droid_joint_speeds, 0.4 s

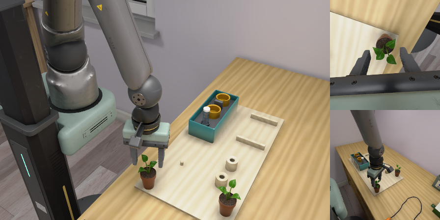R joints 121 23 21 141 -25 20 -102, -22 -314 107, 0 0 -100, -41 91 0, 58. Torso joints 532. Camera -506 -671 722, 68 43 -60, 53 -85 0

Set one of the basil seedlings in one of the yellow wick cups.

[-0.35, 0.31, -0.39, -0.01, -0.27, -0.34, 0.25, 0.54, 0.000]
